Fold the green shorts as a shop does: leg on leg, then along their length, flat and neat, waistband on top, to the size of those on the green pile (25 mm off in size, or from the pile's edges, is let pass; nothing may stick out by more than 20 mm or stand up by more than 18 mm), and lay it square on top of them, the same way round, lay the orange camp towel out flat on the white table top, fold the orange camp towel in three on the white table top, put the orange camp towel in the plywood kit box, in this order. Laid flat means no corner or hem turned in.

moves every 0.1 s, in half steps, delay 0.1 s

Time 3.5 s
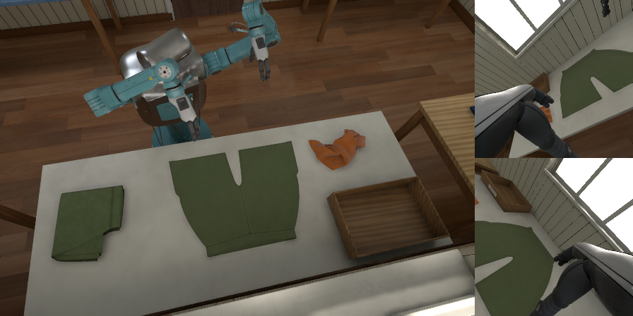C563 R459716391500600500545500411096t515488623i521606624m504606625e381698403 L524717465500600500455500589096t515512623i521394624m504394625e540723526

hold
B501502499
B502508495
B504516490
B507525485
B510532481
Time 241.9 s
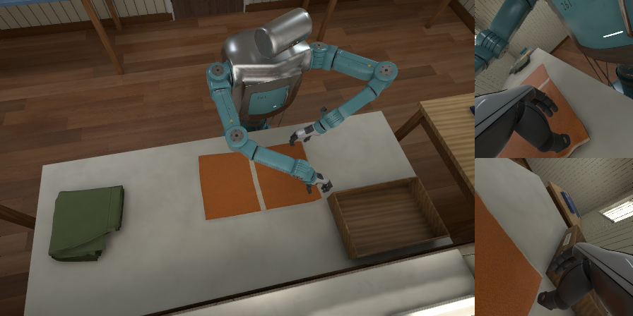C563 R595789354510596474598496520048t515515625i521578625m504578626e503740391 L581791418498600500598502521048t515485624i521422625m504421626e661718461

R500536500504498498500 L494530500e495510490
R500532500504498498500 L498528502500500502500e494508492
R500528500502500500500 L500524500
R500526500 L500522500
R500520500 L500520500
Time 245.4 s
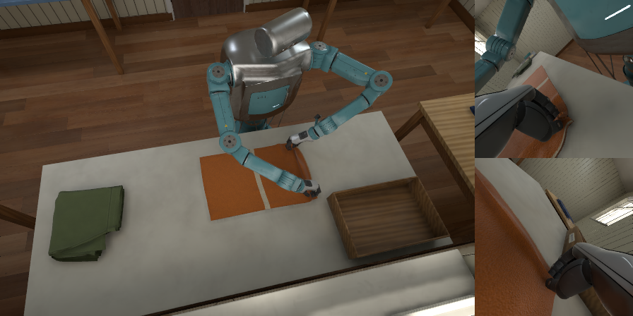C563 R589801353522595480596483523002t514542622i519558624m504559624e497751392 L575801417490600498597510521002t516459622i521443624m504441624e658727457

R500502500 Lt503477490
L500504500t503477489
Ri501483494 Lt503476489i499518493m501509496
Ri501483493
Li498518492
Rt504524489i499483493 Lt502475488m500509496
Rm501491496
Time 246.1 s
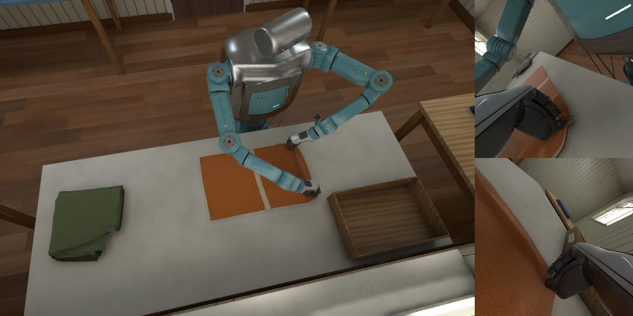C563 R589801353522595480596483523002t515542622i521558624m504559624e496751392 L575801417490600498597510521001t517459622i523443625m505442624e658727457

hold
Rt503525488i499482492 Li498518492
hold
R500502500m500490496 L500502500
R498494500t503525488 L498494500
R494482500 L494484500
R492472500500498498500 L490474497
R490468497 L488470497500500498500
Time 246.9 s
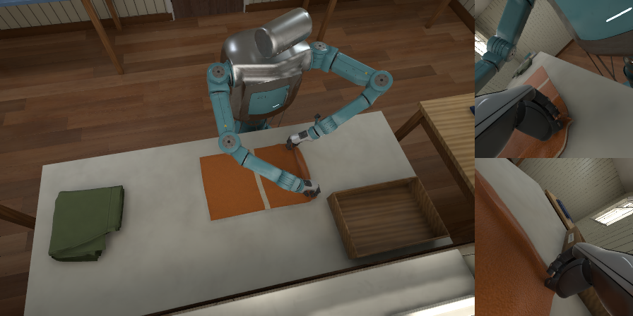C563 R589799353522595480596483523001t516542623i523558625m504558625e495750391 L575799417490600498597510521001t516459622i521443625m504443624e658726456

R486468495502500496500 L484468497e487470485
R482468495502500496500 L480466495500500496500e487466483
R478466495502498496500 L476466495500500496500e483470481
R476466495 L474466495500500496500e481470481
R472466494502500496500 L468466494502500496500
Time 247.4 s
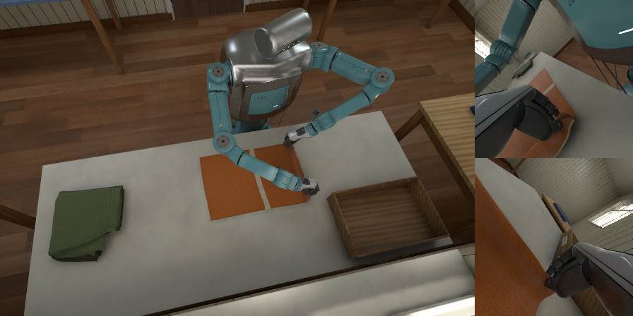C563 R585791352525595481595480524001t516542623i523558625m504558625e490748390 L570791416493600498597507521001t516459622i521443625m504443624e655719453

R466468494502500496500 L464468494502500496500
R460472490502498494500 L458470492500500494500
R458474490 L455474490500500494500
R456478492502498494500 L451476489500500494500
R458480490 L452480491502500496500e454474467
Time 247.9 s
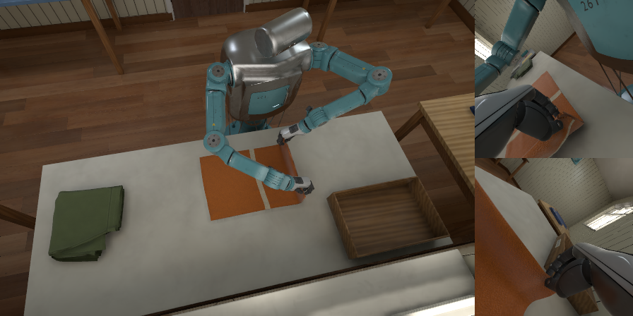C563 R576783350529594483594476524001t516542623i523558625m504558625e481746389 L561783414498600499598503521001t516459622i521443625m504443624e647711445

R472490492 L470488494
R490496497500500498500 L490498497500500500500m501509496
L500500500
Li498519492
L500500500
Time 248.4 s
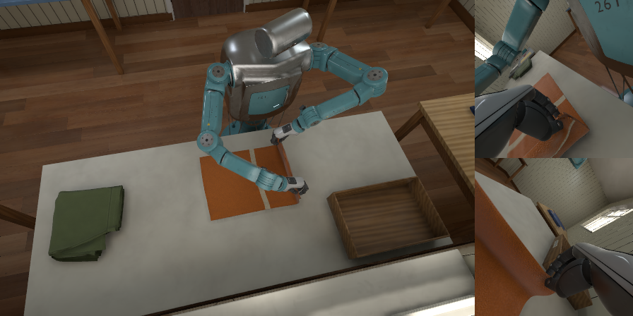C563 R570780349532593483593473525001t516542623i523558625m504558625e475746389 L554780413499600500598500521001t516459623i521443625m504443624e641707441

hold
hold
hold
hold
R478496495502500498500 L478496495500500496500
R458494492502498496500 L454494492500500494500
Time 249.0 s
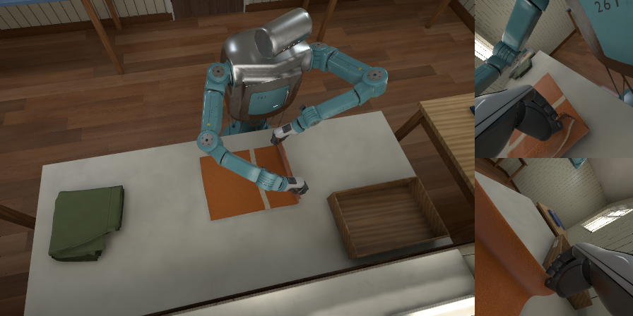C563 R570780349532593484593473525001t516542623i523558625m504558625e475746389 L554780413499600500598501521001t515459622i516443625m504444624e641707441

R447498489502498494500 L441496489500500494500
R449502489502498494500 L443500489502500494500
R451506489502498494500 L447506489502500494500e438490471
R453510487 L449510489500500496500
R455518490502500496500 L451516489500500496500
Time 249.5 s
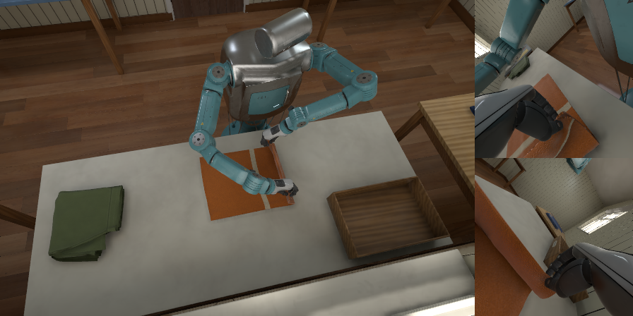C563 R558779346536592486591468525001t516542623i523558625m504558625e466748391 L541780410505600502598495521001t515459623i517443625m504444624e626705433

R458520490502498494500 L454520492500500494500
R460524490502498494500 L456524492
R464526492 L460524492500500496500t503474488
R468528494502500496500 L466526494500500496500
R472530494 L470528494500500496500e469530486
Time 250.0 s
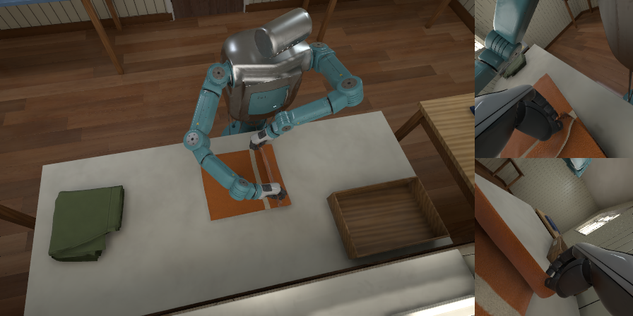C563 R547785344540591488590464526001t516542623i523558625m504558625e460752393 L529785408510600502597490521001t515459623i517443625m504444624e612707427

R478530493500500496500 L474530495500500496500e481544487
R482530495500498496500 L480528497e487546489
R486528497 L484526497500500498500e488540491
R488526497502500498500 L486526497e488534493
R492524498 L490526497500500498500e490532495
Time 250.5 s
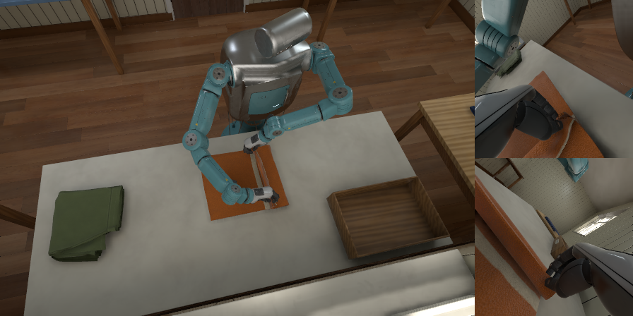C563 R541793343543589489588461526001t516542623i523558625m504558625e459756395 L523792407513599503597487521001t515459623i517442625m504444624e606717424

R494520498 L492520498e494526498
R496514500 L496512500e494518498
hold
hold
hold
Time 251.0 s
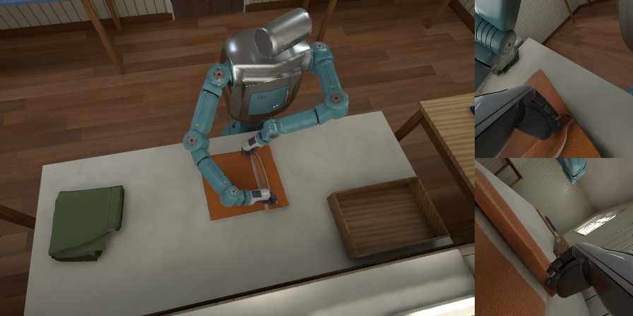C563 R540797342544589489588460526001t516542623i523558625m504558625e459757396 L521797406514599503597486521001t515459623i517442625m504444624e605723424

R498502498t502520491i497485494m500492496 L498502500t503476489i503519492m500508497
R496502498t502518492i497487495m500493497 L496502500t501488495i503512495m500503498e500514500
R494502498t501512496i497490497m500495498 L494502500t500502500i503503499m500498500e500520500
R494504500t500500499i499497499m500499500 L494502498t499507501i502498500m500496501e500520500
R494504500t500491501i500503500m500503500 L492502498t498510501i503495500m500494501e498518500
R494504500t500491501i500502500m500502500 L494504500e498518500
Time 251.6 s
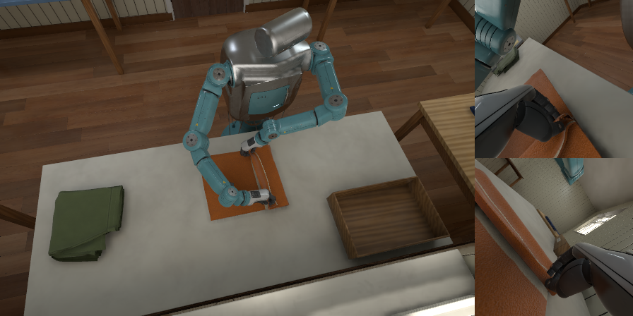C563 R539797342544589489588460526003t515540623i521559625m504559625e459757396 L520797406514599503597486521008t516464624i520441625m504441625e605726424

R494502498t500487501i500507500m500507500 L494502500t499509501i502494500m500495500e498518500
R494502498t500493501i500503500m500504500 L494502498t500503500i500497500m500498500e498518500
R494502498t500493500i500506500m500506500 L494502498t500504500i499496500m500496500e498518500
R494502500t500497500 L494502500e498518500
R490502499 L490502497e496518502
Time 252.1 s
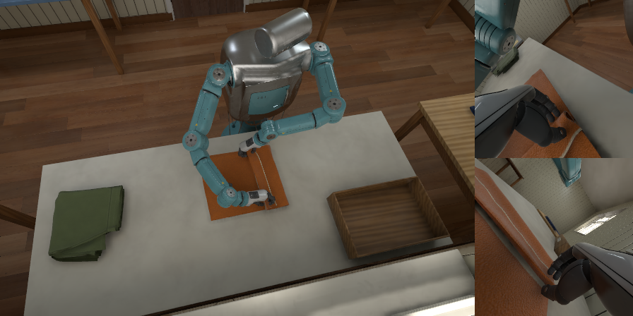C563 R537798342544589489588460526023t515527624i521565625m504566625e458758396 L519798406514599503597486521023t515473624i521434625m504435625e604731423

R484500497 L484500497e488518501
R478498495 L478498495e482518501
R476500495 L476500495e478518499
R474498495 L474498495e476516501
R476498495 L474498497e476516501
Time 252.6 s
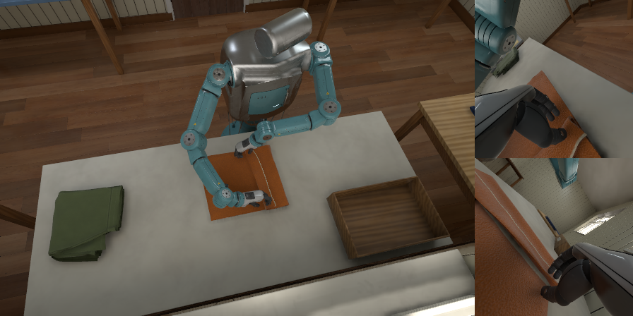C563 R532798341544589489588460526026t515526624i521567625m504567625e456757397 L514798405514599503597486521026t514474624i521433625m504433625e600735424

R476494495 L474494495e480514503
R476492495 L476492495e478512501
R476484495 L478484495t501499500e480510501
R478478495 L478478497e482504501
R482470495500500504500 L482472497496500504500
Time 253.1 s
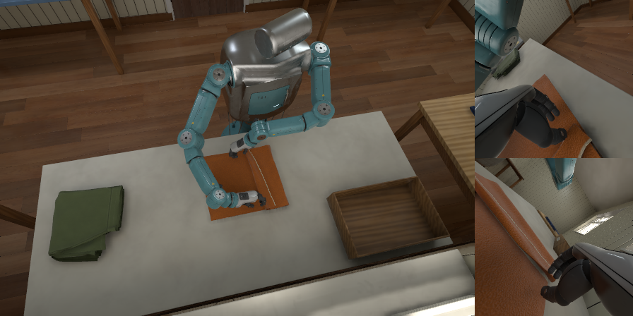C563 R526795339544589489588460526026t515526624i521567625m504567625e453756398 L507795403514599503597486521026t515474624i521433625m504433625e594739424

R486468497499502510500 L486470497492500508500
R490464497501502514500 L488462497487500511500
R492458498501504518500 L490460499485500513500
R494460498501504516500 L494462500485500511500
R496466500499502514500 L496468502489502509500
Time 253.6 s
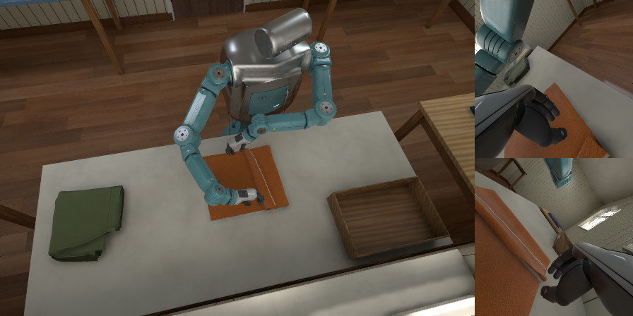C563 R522786338533594489592470524026t515526624i521567625m504567625e450750396 L504786403505600494598496521025t515473624i521433625m504433625e595736423

R498480500 L498480500494502506500
hold
hold
hold
R510502503502500508500t500499500i500501500m500501500 L506502502502500504500t500501500i500499500m500499500
R520502505501502516500t500498500i500502500m500502500 L514504505502500508500t500503500i500497500m500497500
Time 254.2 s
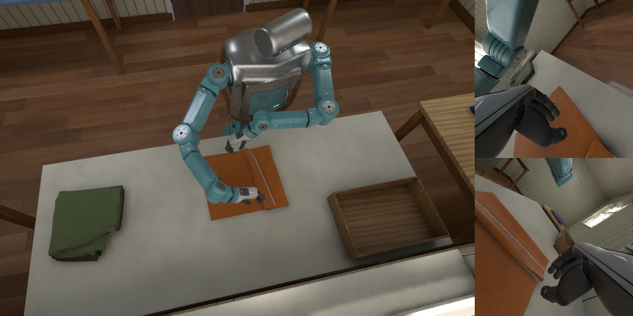C563 R522783338529595488594474523026t515526624i521567625m504567625e450746395 L503783402502599490598500521025t515473624i521433625m504433625e597735423

R536504508501502522500 L526506507501500512500
R545506512501502524500t500497500i500503500m500503500 L532508510501500516500t500503500i500497500m500497500
R555510517500502528500 L537510512503500518500t500502500
R559512517500502530500t500496500i500503500m500503500 L541512514503502518500t500503500i500497500m500497500e565526518
R559514517500502530500 L541514514503502518500
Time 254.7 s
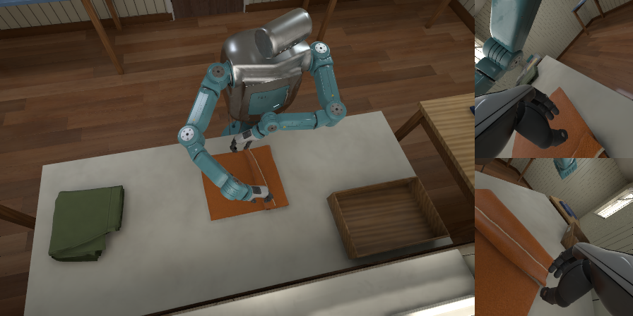C563 R530784341510599489597493521032t515524624i521571625m504571625e457742391 L509784405490599491597511521032t515477624i521430625m504429625e609741425

R553514515500502530500t500497500i500503500m500503500 L537516512501500518500t500503500i500497500m500498500
R543516512498502530500 L530518508501500516500m500498500
R536516510499502526500t500497500i500503500m500503500 L524518507503502514500t500503500i500498500m500497500
R526518507501502522500 L518518505503502512500
R518518503501502518500i500501500 L512518503501500510500i500499500
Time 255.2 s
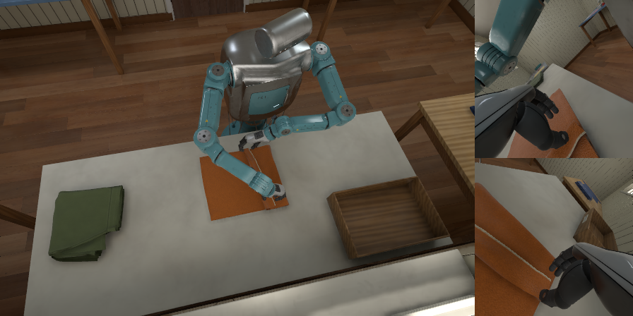C563 R542788345483598489596519520039t515520624i521574625m504574625e474738387 L518788408475597493594526520039t515480624i521426625m504426625e623749431

R508518502499502512500 L506520502500500506500
R502518500 L500520500
R500520500 L500522498
R500522500 L500522500
R500522500 L500520500
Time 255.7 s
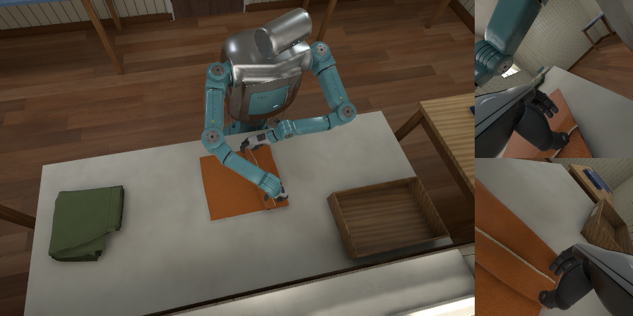C563 R544793345474596489594528518042t515518624i521575625m504576625e480738387 L519793408470595493593531520042t515481624i521425625m504424625e625753434

R500518500 L500516500
R500512500 L500512500
R500508500 L500508500
R498504500 L498504500
R494502500 L492502498
